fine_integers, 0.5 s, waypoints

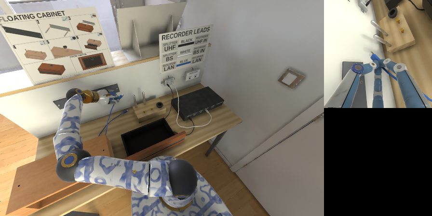R 655 23 1000, 27 -72 -64, -34 56 -76, 0, tips 0 -4 146, 7 4 146, -7 4 146. Base. Camera 5 108 1567, 55 -37 -75, -55 -83 0
65468,2306,100039,-6542,26816,-12734,0,0,-363,14580,706,405,14621,-713,403,14622,0,0,0

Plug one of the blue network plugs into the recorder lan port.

65609,2511,112574,-7973,24853,-13309,3468,0,2105,12715,-2394,-1404,11766,2386,-1406,11768,6,0,1
